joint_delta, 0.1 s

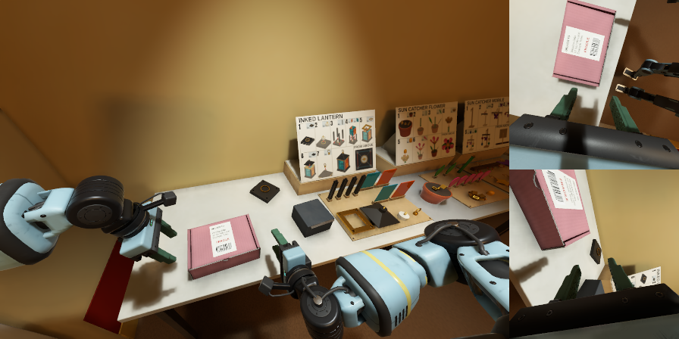R joints 84 39 -112 133 -24 -88 12, 434 -107 899, 92 18 -34, 34 5 94, 50. L joints 107 55 -92 123 87 -69 -12, 424 179 954, 9 -28 -96, -98 -19 -3, 60. Torso joints 452. Base. Camera 172 -10 1380, 79 -9 -61, -12 -99 0

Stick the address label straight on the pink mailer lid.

done
